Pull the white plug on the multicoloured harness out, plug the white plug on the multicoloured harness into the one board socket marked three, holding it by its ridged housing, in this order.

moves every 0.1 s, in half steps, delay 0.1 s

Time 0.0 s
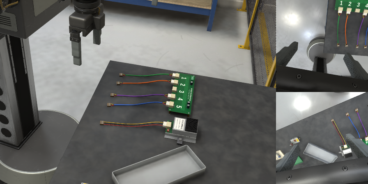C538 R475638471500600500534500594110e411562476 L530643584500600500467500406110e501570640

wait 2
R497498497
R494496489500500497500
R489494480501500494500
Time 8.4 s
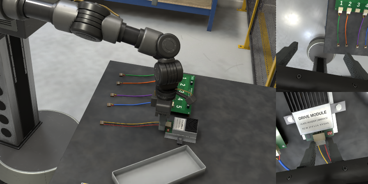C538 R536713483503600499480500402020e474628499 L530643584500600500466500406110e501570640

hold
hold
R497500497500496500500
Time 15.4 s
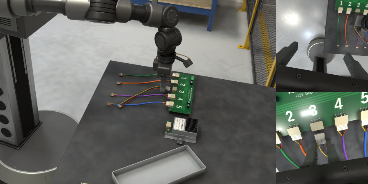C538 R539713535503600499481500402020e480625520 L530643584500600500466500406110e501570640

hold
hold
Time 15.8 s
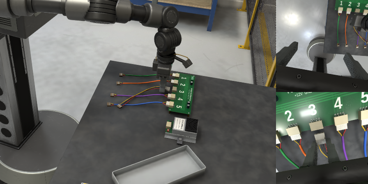C538 R539714535503600499481500402020e480626520 L530643584500600500466500406110e501570640

R514498499
R516498497
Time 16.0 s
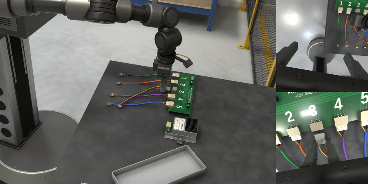C538 R540713535503600499481500402020e480626522 L530643584500600500466500406110e501570640

R513500497
R510500497
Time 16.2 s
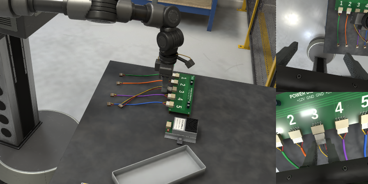C538 R541713535502600499481500402020e481627524 L530643584500600500466500406110e501570640

R509500498499500498500
hold
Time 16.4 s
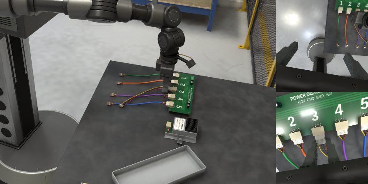C538 R542713535503600499481500402020e481627526 L530643584500600500466500406110e501570640

hold
hold
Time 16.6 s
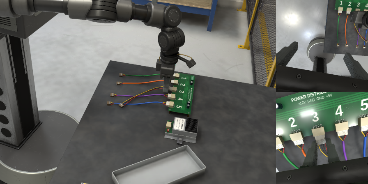C538 R542713535503600499481499402020e481627526 L530643584500600500466500406110e501570640

R509502498
R512502498500500497500
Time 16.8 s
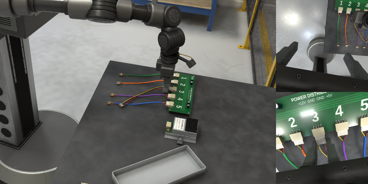C538 R542713535503600499481499402020e481628526 L530643584500600500466500406110e501570640

R513502497
R515502496
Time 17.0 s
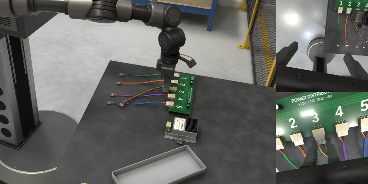C538 R543713534503600499481500402020e481628527 L530643584500600500466500406110e501570640

R513502494500492497500
R512502493497488497500
